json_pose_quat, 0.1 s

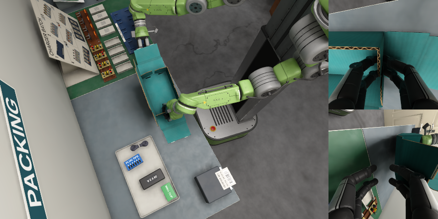R 528 -215 891, 12 83 -55, -3 56 83, 28, tips 19 -21 147, 18 22 146, -18 21 146, -18 -21 146. L 498 105 841, 24 -28 -93, -4 95 -30, 0, tips 19 3 145, 18 -9 146, -18 -6 146, -18 6 145. Base. Camera 609 471 1886, -9 -35 -93, -96 29 -2
{"right": {"position": [0.528, -0.215, 0.891], "rotation": [0.059, 0.013, 0.881, 0.470], "gripper": 0.028, "thumb": [0.019, -0.021, 0.147], "index": [0.018, 0.022, 0.146], "middle": [-0.018, 0.021, 0.146], "ring": [-0.018, -0.021, 0.146]}, "left": {"position": [0.498, 0.105, 0.841], "rotation": [0.117, -0.037, 0.981, -0.147], "gripper": 0.000, "thumb": [0.019, 0.003, 0.145], "index": [0.018, -0.009, 0.146], "middle": [-0.018, -0.006, 0.146], "ring": [-0.018, 0.006, 0.145]}, "base": [0.000, 0.000, 0.000]}

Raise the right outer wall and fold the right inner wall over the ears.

{"right": {"position": [0.528, -0.200, 0.893], "rotation": [0.062, 0.013, 0.876, 0.478], "gripper": 0.033, "index": [0.018, 0.026, 0.146], "middle": [-0.018, 0.022, 0.146]}, "left": {"position": [0.496, 0.099, 0.838], "rotation": [0.125, -0.030, 0.992, 0.016], "thumb": [0.018, -0.022, 0.129], "index": [0.018, 0.031, 0.118], "middle": [-0.018, 0.032, 0.115], "ring": [-0.018, -0.031, 0.118]}}
